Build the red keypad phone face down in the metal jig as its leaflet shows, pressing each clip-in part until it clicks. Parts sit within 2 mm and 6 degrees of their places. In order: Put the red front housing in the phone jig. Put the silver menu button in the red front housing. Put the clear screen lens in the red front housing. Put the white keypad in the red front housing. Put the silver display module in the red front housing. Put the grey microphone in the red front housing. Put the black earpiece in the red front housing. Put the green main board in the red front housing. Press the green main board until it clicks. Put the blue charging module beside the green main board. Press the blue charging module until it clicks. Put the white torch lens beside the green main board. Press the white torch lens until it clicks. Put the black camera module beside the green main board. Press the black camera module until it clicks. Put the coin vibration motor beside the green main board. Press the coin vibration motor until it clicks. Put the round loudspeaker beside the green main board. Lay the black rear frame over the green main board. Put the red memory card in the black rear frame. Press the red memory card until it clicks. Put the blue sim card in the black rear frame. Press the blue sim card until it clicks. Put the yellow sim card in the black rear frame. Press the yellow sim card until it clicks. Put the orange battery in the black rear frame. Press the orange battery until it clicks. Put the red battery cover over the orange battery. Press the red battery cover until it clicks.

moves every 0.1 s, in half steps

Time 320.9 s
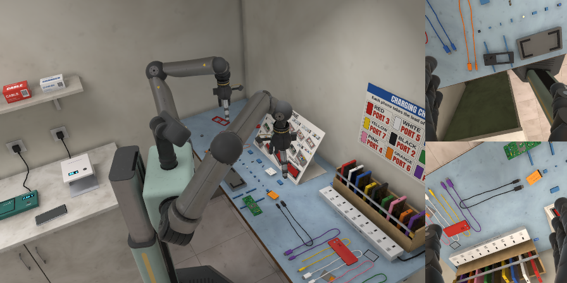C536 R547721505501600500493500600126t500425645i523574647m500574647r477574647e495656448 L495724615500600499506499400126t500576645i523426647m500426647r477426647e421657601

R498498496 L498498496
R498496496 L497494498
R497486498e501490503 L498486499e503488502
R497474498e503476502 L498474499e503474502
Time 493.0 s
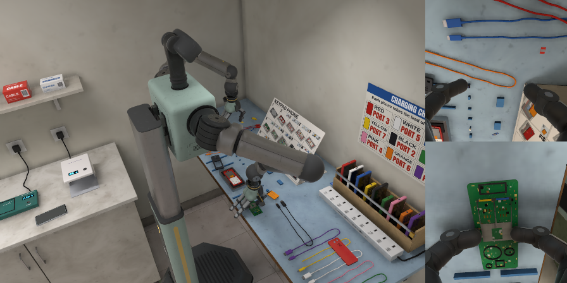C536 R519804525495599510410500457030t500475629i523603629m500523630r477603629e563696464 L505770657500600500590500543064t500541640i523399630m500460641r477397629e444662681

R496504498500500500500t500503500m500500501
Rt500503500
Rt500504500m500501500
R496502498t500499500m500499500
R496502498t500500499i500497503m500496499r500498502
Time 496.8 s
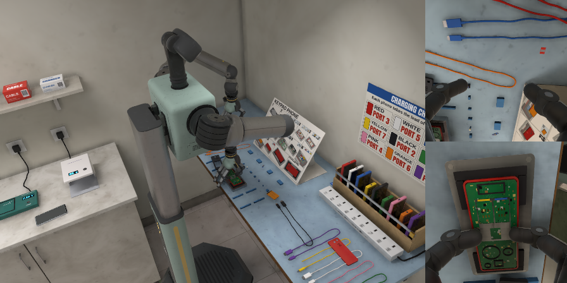C536 R497800574500600500410500457028t500476629i523594636m500521630r477591637e552699534 L505770657500600500590500543064t500541640i523399630m500460641r477397629e444662681

hold
hold
Rt500501500m500499500
Rt500500499m500499500
Rt500499500m500501500
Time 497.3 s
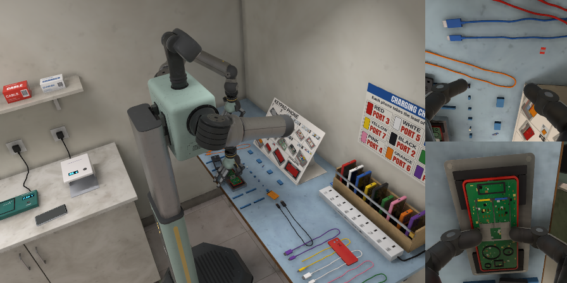C536 R497800574500600500410500457028t500476629i523594636m500521630r477591637e552699534 L505770657500600500590500543064t500541640i523399630m500460641r477397629e444662681

hold
Rt500498500m500502500
Rt500496500i500504497m500505500r500505496
Ri500506495r500508495
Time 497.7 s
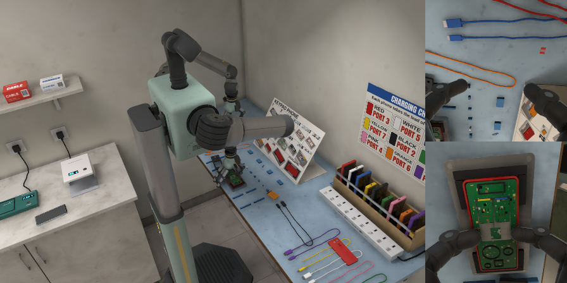C536 R497800574500600500410500457033t500474628i523595635m500524631r477593636e552699534 L505770657500600500590500543064t500541640i523399630m500460641r477397629e444662681

Ri500507494
Ri500505495r500506495
Ri500504497r500503497
R499496497t500506501i500503498m500496500r500503497
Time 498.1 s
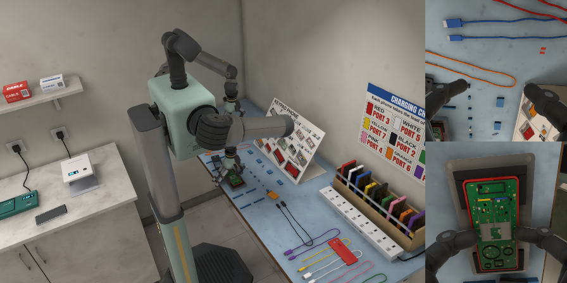C536 R497800574500600500410500457037t500472628i523602630m500527631r477598633e552699534 L505770657500600500590500543064t500541640i523399630m500460641r477397629e444662681

R499490497m500495500
R498484499m500495500r500504496
R498480499t500503500m500495500e504478509
R498484499t500502500m500496500e503476511
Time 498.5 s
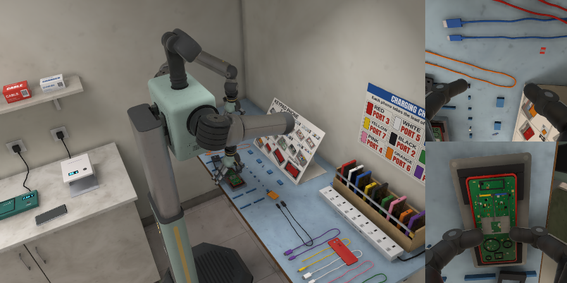C536 R497797574500600500410500457025t500478629i523602630m500521630r477599633e552697535 L505770657500600500590500543064t500541640i523399630m500460641r477397629e444662681

hold
Rt500500499m500499500
R499498497t500502498i500500499m500495498r500503497
Rt500500499i500501499m500499500r500504496
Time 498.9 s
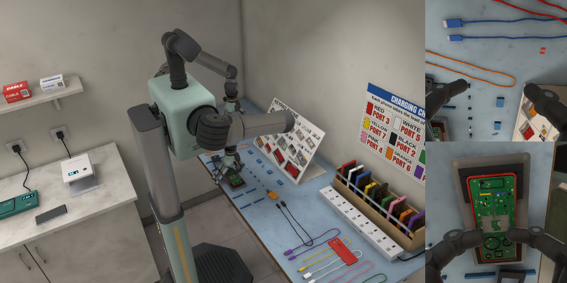C536 R497796574500600500410500457021t500479628i523600631m500517630r477598633e552695536 L505770657500600500590500543064t500541640i523399630m500460641r477397629e444662681

Rm500499500
Rt500504499i500501499m500495498r500503497
R499504497t500500501i500503497m500500501r500505495
R499514497t500501501i500503497m500502501r500504496
R499518497r500504497
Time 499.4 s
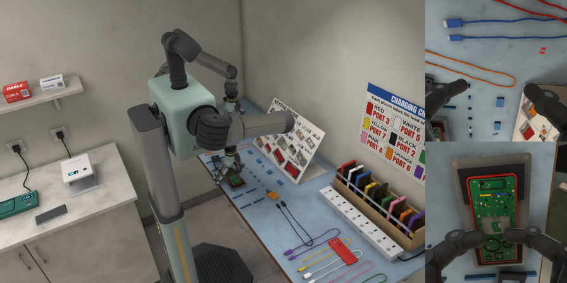C536 R497797574500600500410500457017t500480628i523599632m500515630r477597634e552696536 L505770657500600500590500543064t500541640i523399630m500460641r477397629e444662681

R496514498
R498510499m500501500
R499508497r500504496
R500506496
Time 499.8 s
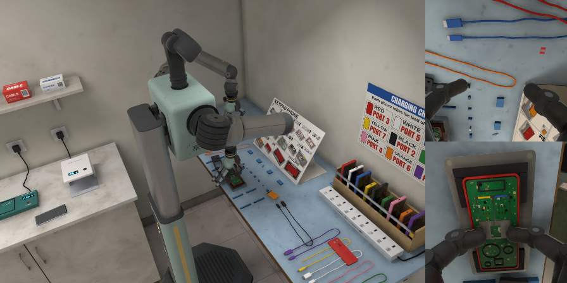C536 R497800574500600500410500457020t500480629i523599632m500518630r477600632e551698536 L505770657500600500590500543064t500541640i523399630m500460641r477397629e444662681

Rr500504497
hold
Rm500500501
hold
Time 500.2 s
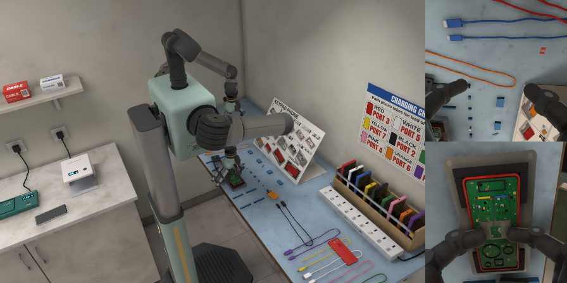C536 R497800574500600500410500457020t500480628i523599632m500518630r477602629e551698536 L504770657500600500590500543064t500541640i523399630m500460641r477397629e444662681

R498494495
R498476495t500500501
R499470497
R501482498
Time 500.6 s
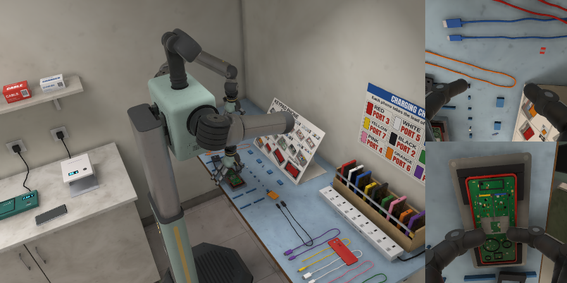C536 R497797574500600500410500457021t500480629i523599632m500518631r477603629e552696536 L505770657500600500590500543064t500541640i523399630m500460641r477397629e444662681

hold
R498498499
hold
hold
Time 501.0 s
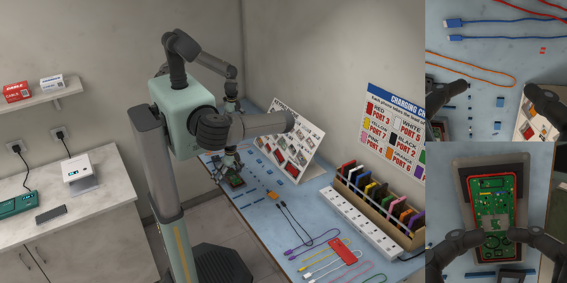C536 R497796574500600500410500457021t500480629i523599632m500518631r477603629e552695536 L505770657500600500590500543064t500541640i523399630m500460641r477397629e444662681

hold
R520498509500492500500t500504500i500503497m500496500
R543498521500482500500t500502499m500497499r500499501
R567496536502474501500t500508496i500501499m500488494r500495504
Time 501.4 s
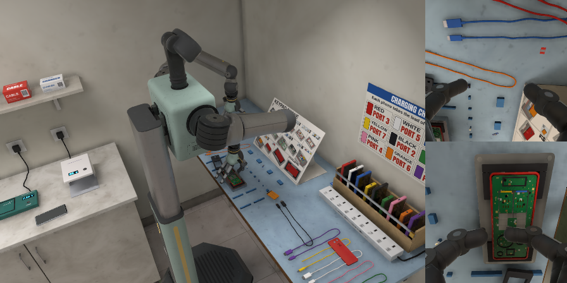C536 R504796578500600500414500449016t500482629i523599632m500516630r477603629e553694535 L504770657500600500590500543064t500541640i523399630m500460641r477397629e444662681

R585496545502468501500t500502500i500503497m500498500r500499500
R596498549499464502500t500501499m500496499r500500501e512464499
R599500553499464502500t500506497i500501499m500491496r500497502e505464507
R596502554502464501500t500500501i500504496m500501502r500502499
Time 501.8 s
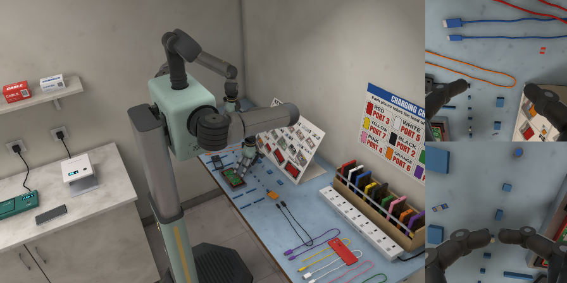C536 R525796590499600499430499428003t500487627i523598633m500507627r477600631e556686535 L505770657500600500590500543064t500541640i523399630m500460641r477397629e444662681

R585506548502466501500t500502499i500503497m500497499r500500501
R570512535500472500500t500498502i500507494m500506503r500503498
R550514525501480498500m500504502
R523510512i500504496
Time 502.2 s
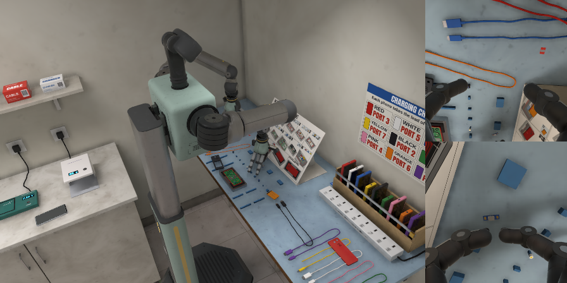C536 R539799597499600498445498416008t500486628i523602630m500511630r477603629e554684538 L505770657500600500590500543064t500541640i523399630m500460641r477397629e444662681

R506502501
Ri500501499
R499498497i500504496m500501500
Ri500504496
hold
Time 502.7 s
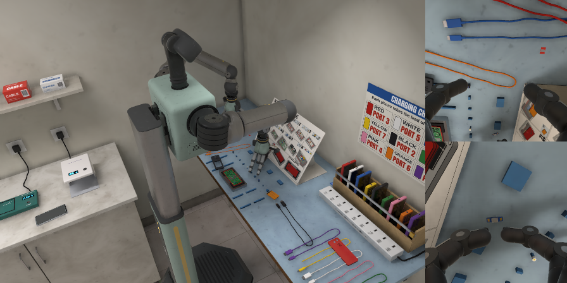C536 R539799597500600499445499417010t500485629i523601631m500513631r477603629e554685538 L505770657500600500590500543064t500541640i523399630m500460641r477397629e444662681

R499502497i500502498
R499512497
R499522497i500502498
R499524497
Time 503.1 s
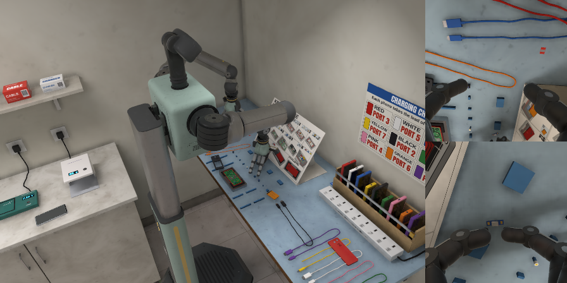C536 R539802597500600499445499417010t500485629i523599632m500513631r477603629e553687539 L505770657500600500590500543064t500541640i523399630m500460641r477397629e444662681

R499520497
R499516497500498500500
R499512497i500503498
R499506497
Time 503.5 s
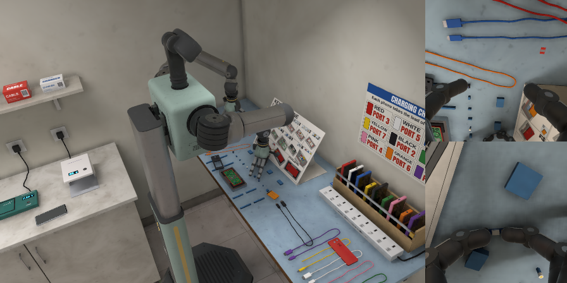C536 R539806597499600498446498416010t500485628i523598633m500513630r477603629e552689540 L505770657500600500590500543064t500541640i523399630m500460641r477397629e444662681

Ri500504496
Rt500500501
hold
Rm500500501
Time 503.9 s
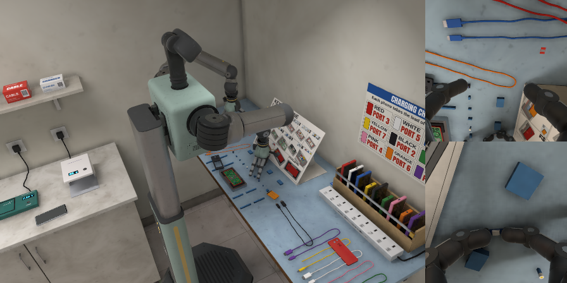C536 R539806598500600499446499416010t500486628i523602629m500513630r477603629e552689540 L504770657500600500590500543064t500541640i523399630m500460641r477397629e444662681

hold
R500504496t500499502
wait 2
Rt500502501m500497501
Rt500504501m500495501
hold
Rm500495500
